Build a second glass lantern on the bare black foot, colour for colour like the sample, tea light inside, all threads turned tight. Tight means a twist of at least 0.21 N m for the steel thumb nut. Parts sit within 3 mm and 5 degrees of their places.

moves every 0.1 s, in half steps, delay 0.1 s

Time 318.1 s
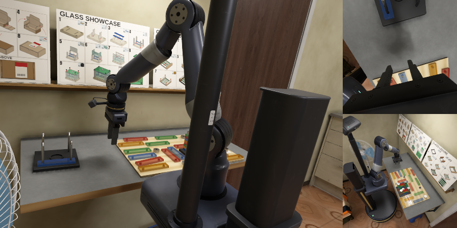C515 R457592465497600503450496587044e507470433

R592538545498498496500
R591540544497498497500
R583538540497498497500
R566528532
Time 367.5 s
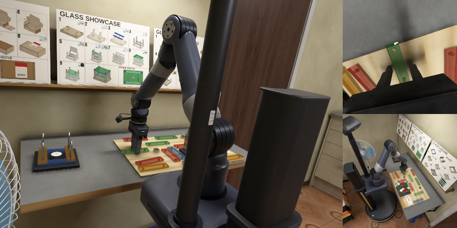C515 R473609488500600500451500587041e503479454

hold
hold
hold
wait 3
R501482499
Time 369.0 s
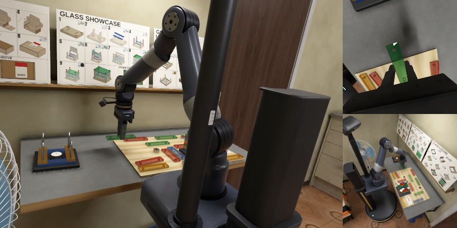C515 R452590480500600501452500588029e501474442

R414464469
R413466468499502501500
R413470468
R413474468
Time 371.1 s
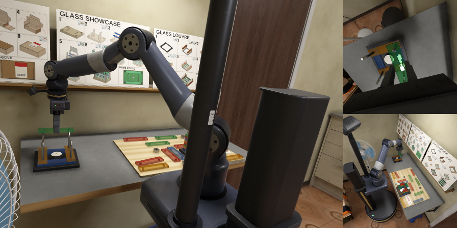C515 R397586462500600500453500588029e472494436

R503534500
R503544500
R503550500
R500546500501500501500
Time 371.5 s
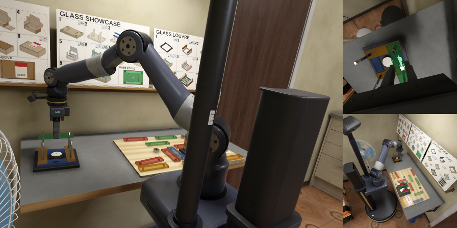C515 R397595462500600500453500588029e469498438

R501542501
R503528500
R503514500500500500510
hold
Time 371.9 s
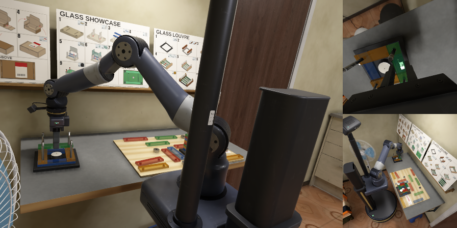C515 R397603462500600500453500588029e467500438

hold
hold
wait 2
R504482501
R511468505
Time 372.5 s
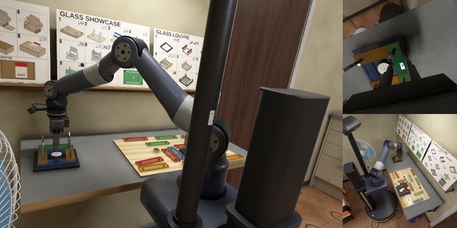C515 R397604462500600500453500588039e466501438

R536470517
R562478530500500500505
R581484540
R591490544
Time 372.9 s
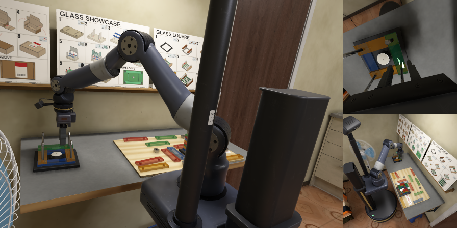C515 R407598467500600500453500588044e475492440

R593494544
R595494545
R596496543500498500500
R595498542
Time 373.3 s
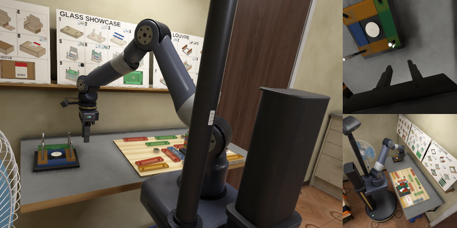C515 R427596476499600500453500588044e487483444

R595500542
R596500543
R595500545
R592502545501498499500
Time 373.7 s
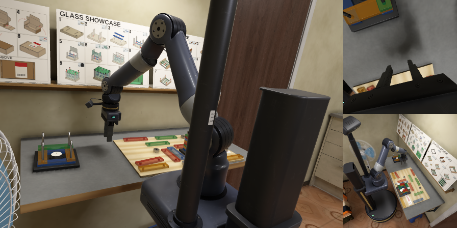C515 R445597484499600500453500588044e495479447

R594504546
R592506548
R589506551
R587506554
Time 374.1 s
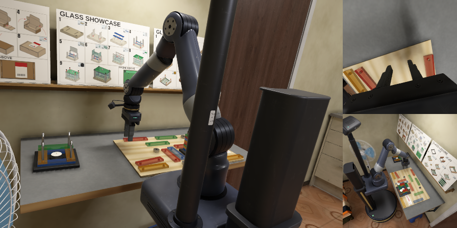C515 R468598496499600500452500588044e506476453

R585508555
R583510558
R580512561501498499500
R573514560
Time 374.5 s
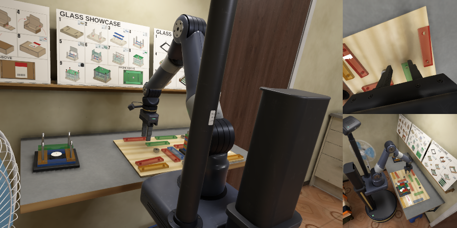C515 R486600508499600500452500588044e514478460

R555512549
R535508533
R518504516
hold
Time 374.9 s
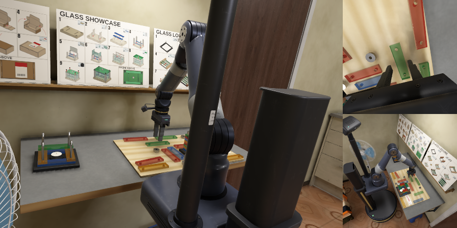C515 R497602517499600500451500587044e517480465

hold
hold
hold
hold
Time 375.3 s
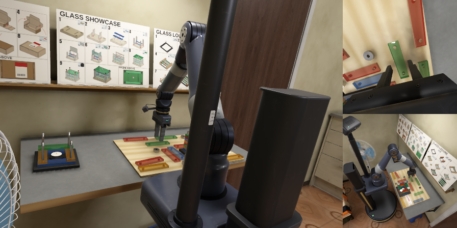C515 R497603518500600500451500587044e517480465

R499500499
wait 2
R501498499
hold
R501500499
R501512499
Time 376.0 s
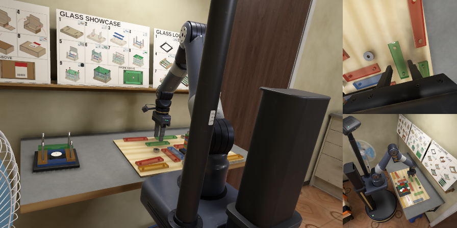C515 R497603517500600500451500587044e517480465

R501524499
R501526499
R501524499
R501518499
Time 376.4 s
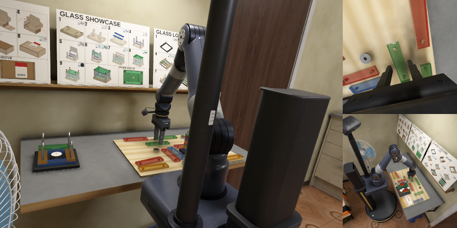C515 R497608517500600500451500587044e516483468

R501510499
hold
hold
R500498500500500500475
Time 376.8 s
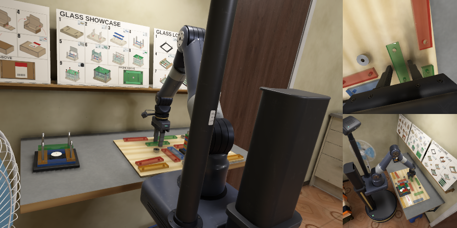C515 R497610517500600500451500587044e515483469

hold
hold
hold
hold
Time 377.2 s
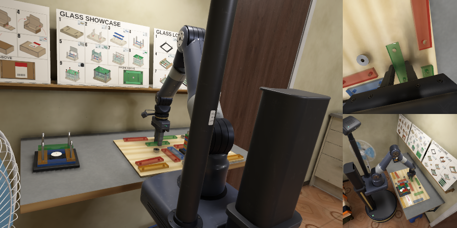C515 R497610517500600500451500587029e515483469

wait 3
R501480499
R498462496
R482452481
R462454464
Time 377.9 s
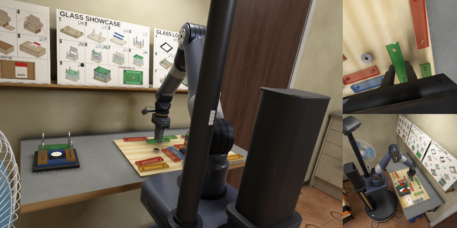C515 R496604517500600500451500587029e516481467

R442454448
R429458436
R423460430
R423464430
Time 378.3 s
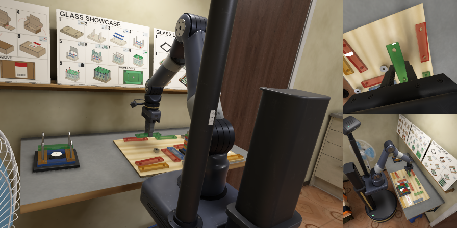C515 R482595505500600501451499587029e513476456

R423466428
R423468428499502501500
R421470429
R421474429
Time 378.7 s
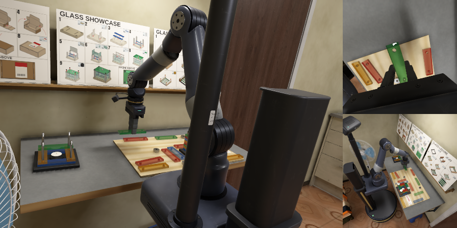C515 R465588490500600501452499588029e509472445

R421476429
R418476429
R420480431499502501500
R421484429
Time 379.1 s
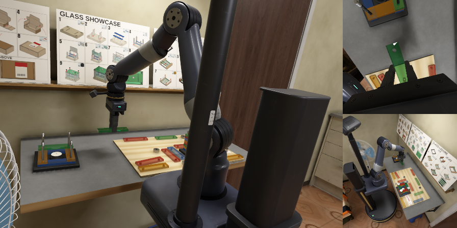C515 R444582472500600501452499588029e502472436

R420486428
R420490428
R421494429
R421500429
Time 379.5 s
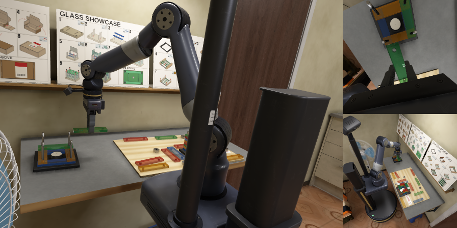C515 R428581459500600501453500588029e495474432

R423508430499502501500
R426514433
R443516450
R465514467
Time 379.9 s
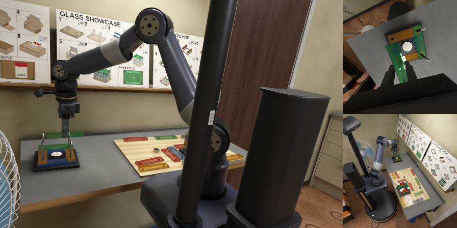C515 R410583443500600501453500589029e482482427

R484506485
hold
hold
hold
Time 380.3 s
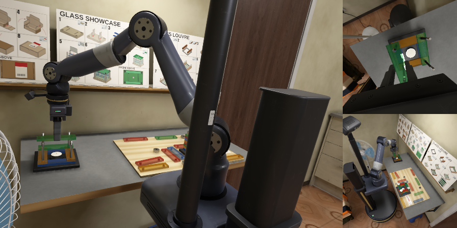C515 R408584441500600500453500589029e480483426

hold
hold
R504498501
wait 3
R503504500
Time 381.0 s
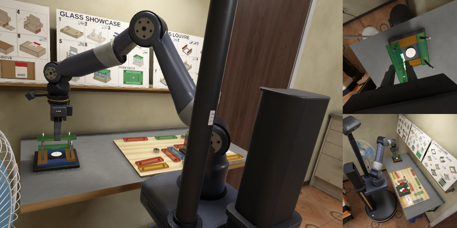C515 R408584441500600500453500589029e480483426

R501508499
R501510499
R501512501
R501522501
